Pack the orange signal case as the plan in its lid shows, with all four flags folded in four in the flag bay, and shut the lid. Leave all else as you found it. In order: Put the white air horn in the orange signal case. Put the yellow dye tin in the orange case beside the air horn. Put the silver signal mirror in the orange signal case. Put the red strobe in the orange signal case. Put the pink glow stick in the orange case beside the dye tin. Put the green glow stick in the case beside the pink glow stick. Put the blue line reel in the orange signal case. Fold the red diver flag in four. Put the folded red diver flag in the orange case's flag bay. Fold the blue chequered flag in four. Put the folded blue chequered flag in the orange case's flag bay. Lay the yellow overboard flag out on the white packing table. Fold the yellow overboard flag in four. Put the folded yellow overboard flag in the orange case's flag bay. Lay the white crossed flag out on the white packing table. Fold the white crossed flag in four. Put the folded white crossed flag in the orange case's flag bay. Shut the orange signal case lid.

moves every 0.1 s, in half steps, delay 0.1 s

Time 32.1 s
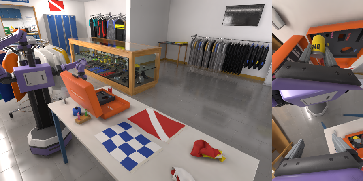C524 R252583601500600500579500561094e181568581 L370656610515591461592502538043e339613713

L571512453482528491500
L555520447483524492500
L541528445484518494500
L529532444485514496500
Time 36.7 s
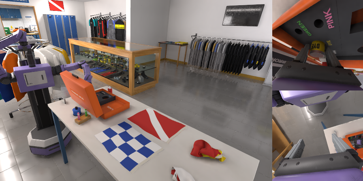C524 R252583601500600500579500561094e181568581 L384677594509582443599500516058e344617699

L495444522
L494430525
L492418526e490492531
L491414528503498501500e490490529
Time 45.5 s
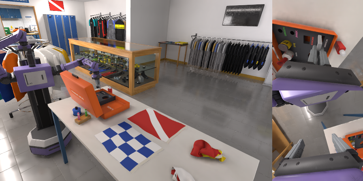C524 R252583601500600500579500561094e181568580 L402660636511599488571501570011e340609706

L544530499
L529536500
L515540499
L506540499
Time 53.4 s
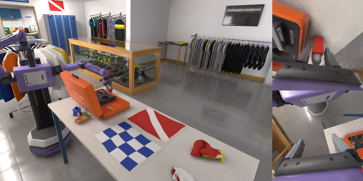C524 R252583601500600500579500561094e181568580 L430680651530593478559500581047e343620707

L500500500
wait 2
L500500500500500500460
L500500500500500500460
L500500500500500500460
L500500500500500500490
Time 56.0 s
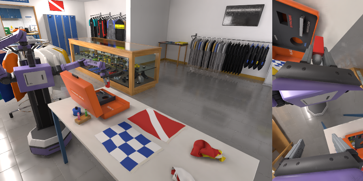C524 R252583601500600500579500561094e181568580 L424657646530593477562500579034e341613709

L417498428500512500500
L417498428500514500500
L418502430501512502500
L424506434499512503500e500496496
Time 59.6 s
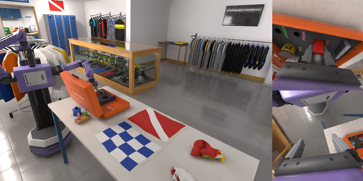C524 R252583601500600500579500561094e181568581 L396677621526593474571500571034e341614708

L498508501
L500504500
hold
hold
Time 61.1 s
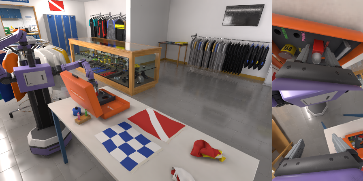C524 R252583601500600500579500561094e181568581 L396677621526593474571500571052e341614708

L479424521500504500500
L478420524500508500500
L480428523497516499500
L482442522497524499500
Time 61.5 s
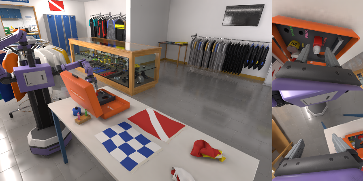C524 R252583601500600500579500561094e181568580 L393666624526593473573500569052e340615713

L486460522497532499500
L490474520497538499500
L491484522497542499500
L492488521496544500500
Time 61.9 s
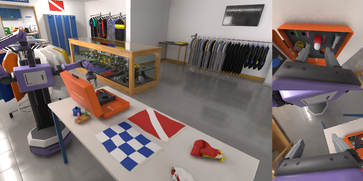C524 R252583601500600500579500561094e181568580 L390659628521592467583501556052e338618718

L491488522496544500500
L490486520496542500500
L490486520496542500500
L490488520495542498500
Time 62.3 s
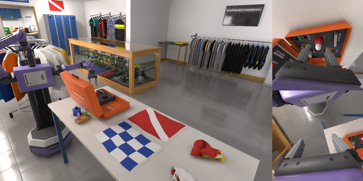C524 R252583601500600500579500561094e181568580 L389657631513591461594502535052e337623722

L491488522495544498500
L491488522496544497500
L491488522497544499500
L491488522497542499500
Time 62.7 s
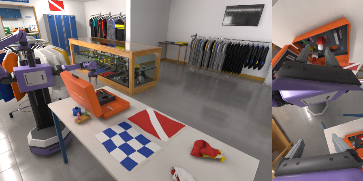C524 R252583601500600500579500561094e181568580 L388655634504590457599501512052e337626724

L491488522496542500500
L491486522496542500500
L491488522496540500500
L492488520497536499500
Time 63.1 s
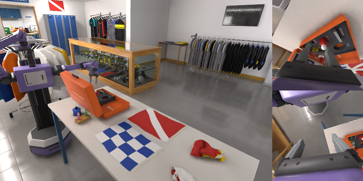C524 R252583601500600500579500561094e181568580 L386653638494589455599501490052e336626724

L492492515497528499500
L494494512497520499500
hold
hold
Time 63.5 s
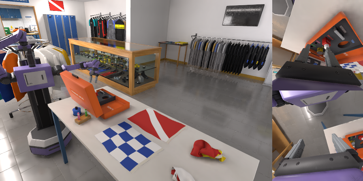C524 R252583601500600500579500561094e181568580 L385652640488588455597500475052e336626724

hold
hold
L500498500
R500490500e500490500 L500490500e502490499
R500476500e500476500 L500476500e502476499
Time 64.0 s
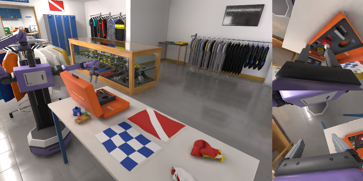C524 R252583601500600500579500561094e181568581 L385652641487588454596500474052e336626724

R500456500e499458503 L500456500e501458497
R500440500e500444509 L500440500e501444497
R498432501e500438509 L498430501e501438497
R500432500e499438507 L498432501e501436497
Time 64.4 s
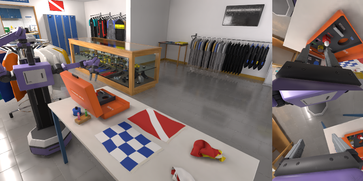C524 R252576601500600500579500561094e181563581 L385645641487588455596500474052e336621724

R500434500e499438503 L500434500e501436497
R499436498e498438501 L500436500e501436497
R499438498e499438498 L499438498e500436500
R499446498e500442491 L499446498e500442500
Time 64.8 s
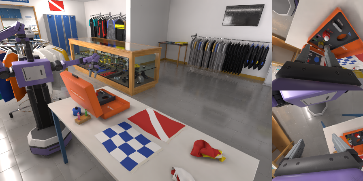C524 R252566601500600500579500561094e181553582 L385635641487588455596500474052e336611724

R498464501e501456488 L500464500e499456503
R500480500 Le500472500
R500494500 L500494500
hold
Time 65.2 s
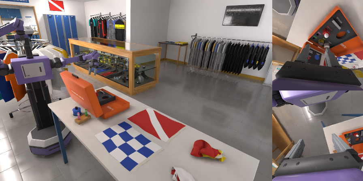C524 R252560601500600500579500561094e181546581 L385629641487588455596500474052e336604724

hold
hold
hold
hold
R502500495499502498500
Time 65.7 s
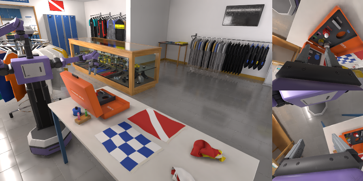C524 R252560601500600500579500561094e181545581 L385629641487588454596500474052e336603724

R508500485496506495500
R518502467492512493500
R530502446488520488500
R542504425481528483500
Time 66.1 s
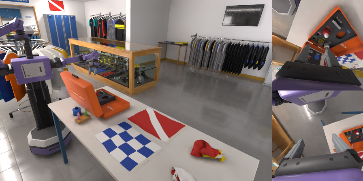C524 R254561599502600497581500558094e181546580 L385629641487588454596500474052e336603724

R551502403475536476500e500504487
R559500381470542470500e498506486
R565496361467548463500e497506484
R568490339463554455500e497510479
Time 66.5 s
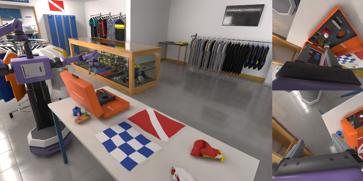C524 R261561584512598483590496542094e182546579 L385629641487588454596500474052e336603724

R570482321461558450500e498514477
R569472304459562442500e499516474
R565462292457562436500e498516472
R560452286453560429500e497518470
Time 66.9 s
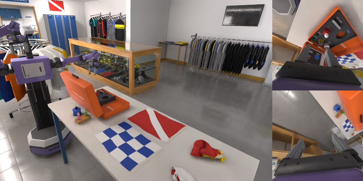C524 R272558557527587458596478516094e182548575 L385629641487588454596500474052e336603724

R554442282452556423500e496520469
R546434284451550419500e496522469
R538426290451542415500e495524467
R533424303451530415500e494524465
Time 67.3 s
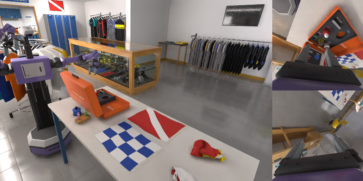C524 R279550523539559429583444498094e182551571 L385629641488588454596500474052e336603724

R529424323453518416500e493526466
R527432343455504419500e493528466
R529442369459488427500e491528467
R532454399461474437500e489528468
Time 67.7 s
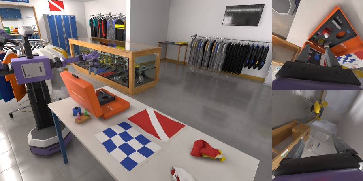C524 R283539496548520414552415508094e181555566 L385629641488588454596500474052e336603724

R535464430463458451500e485528469
R538476464466448465500e484526472
R541488494465440483500e482524475
R539506517467436500500e482520480
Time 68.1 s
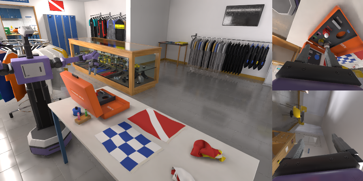C524 R289533484565490425524409534094e180559561 L385629640487588454596500474052e336603724

R533522533465438519500
R522540541462442536500e481506493
R506558541457450554500e481496502
R488576535455458568500e481488511
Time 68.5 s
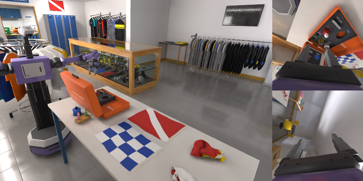C524 R294536489586485452518419556094e177561559 L385629641487588454596500474052e336603724

R466594521456468580500e482482518
R443606501461478587500e485480520
R423610481467488589500e485480520
R406610465473498588500e487482519
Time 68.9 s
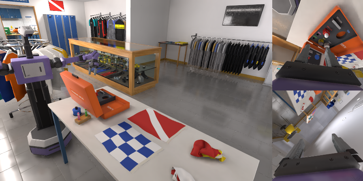C524 R289550492594514468534445577094e174559561 L385629641487588454596500474052e336603724

R393602456478504584500e489484519
R384588451482510579500e491484518
R382572452487514570500e491486518
R386558455490516562500e492488515
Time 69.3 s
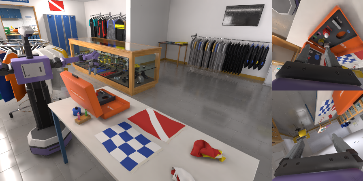C524 R273565486579549463553474581094e172557564 L385629641487588454596500474052e336603724

R395544461492516553500e493490512
R409534468494516543500e496492511
R428522474496512533500e497494508
R452514483498510523500e500496504
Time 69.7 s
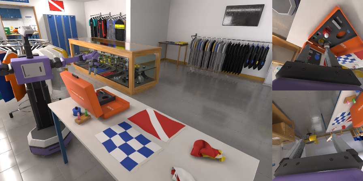C524 R257572480559567455565494576094e170555566 L385629641487588454596500474052e336603724

R473508490e501498502
hold
hold
hold
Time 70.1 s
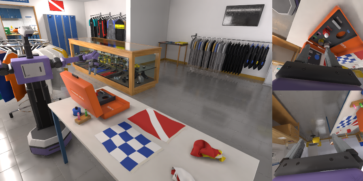C524 R252574478552571452568500574094e170555566 L385629641487588454596500474052e336603724

hold
B500500503
B500500509
B500500518
R500498500 B500500528
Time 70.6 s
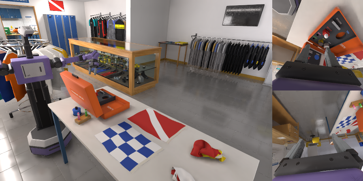C524 R254574478553571453566500575094e171555566 L385629643488588454597500475052e336603725

R503498503 L502500504 B501500537
B501500545
L501500504 B501500552
R503500501 B501500559
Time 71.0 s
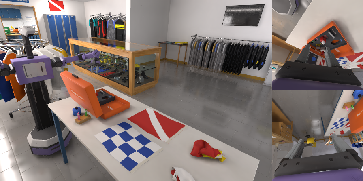C524 R274574484558571459558500581094e181555562 L387629661493588453599500485052e330603736

L499500504 B501500566
B501500572
R502500502 B501500577
B501500582
